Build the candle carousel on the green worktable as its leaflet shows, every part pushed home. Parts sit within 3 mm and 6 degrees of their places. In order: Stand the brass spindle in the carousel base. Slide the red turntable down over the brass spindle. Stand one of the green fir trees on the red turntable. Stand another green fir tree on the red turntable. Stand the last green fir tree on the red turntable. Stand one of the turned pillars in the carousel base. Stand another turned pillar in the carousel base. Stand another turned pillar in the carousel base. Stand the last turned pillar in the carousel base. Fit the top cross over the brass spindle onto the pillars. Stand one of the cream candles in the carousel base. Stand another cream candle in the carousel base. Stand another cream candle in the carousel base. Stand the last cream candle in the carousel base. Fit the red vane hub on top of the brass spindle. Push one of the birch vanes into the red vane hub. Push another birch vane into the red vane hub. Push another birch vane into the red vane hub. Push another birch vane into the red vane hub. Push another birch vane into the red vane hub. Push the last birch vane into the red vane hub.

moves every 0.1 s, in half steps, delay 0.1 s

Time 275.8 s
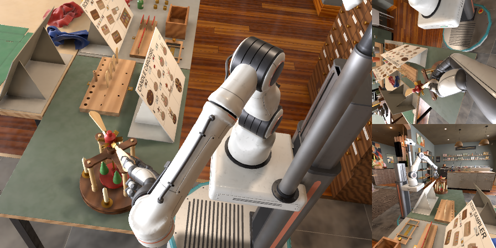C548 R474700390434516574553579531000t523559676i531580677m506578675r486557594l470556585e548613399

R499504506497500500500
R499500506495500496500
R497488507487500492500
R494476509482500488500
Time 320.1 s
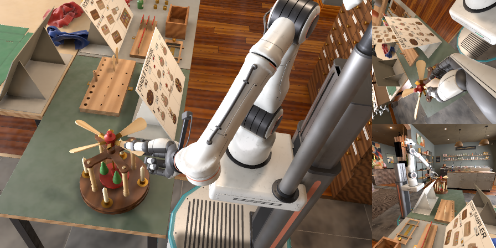C548 R477700404409528530540574554022t522545676i533588678m508588677r486557594l470556585e572602431

R504498502i501501500m501501500
R522494497m501501500
R540486491
R558476488496504501500
R563472492491510501500
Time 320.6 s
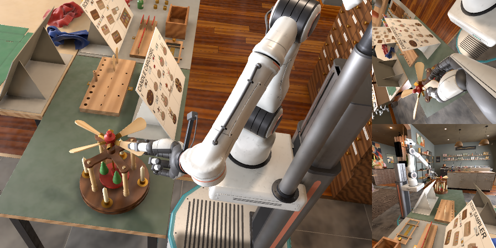C548 R481699403409528529540574554023t522544676i534589678m509589678r486557594l470556585e573602433

R545470507488520504500
R522472524482528506500
R506476533479532505500
R501476536478534503500
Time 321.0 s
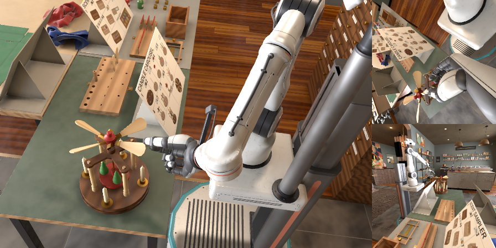C548 R491693404412529538544579542023t522544676i534589678m509589678r486557594l470556585e578602440

R500478534480532502500
R497478534481532504500
R496480535479532505500
R496482535479532505500
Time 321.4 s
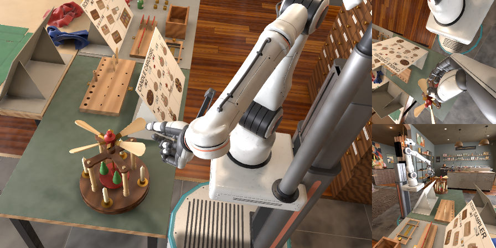C548 R492689413423535553550585517024t522544676i534589678m509589678r486557594l470556585e582602444

R494482536482530506500
R491482536482530506500
R488484538481532504500
R485484540482532506500
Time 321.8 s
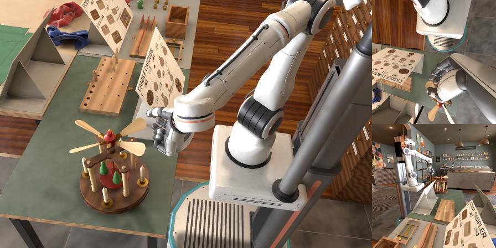C548 R491686420434540563548588495024t522544676i534589678m509589678r486557594l470556585e586603445

R481486543482532506500
R479488547480532507500
R476490552481530508500
R474490556484530509500
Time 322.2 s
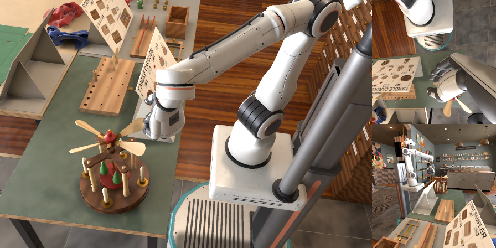C548 R489683429449548571541586470024t522544676i534589678m509589678r486557594l470556585e589603443

R469492559484530509500
R467494563484532509500
R465496572484532509500
R464498577485532510500
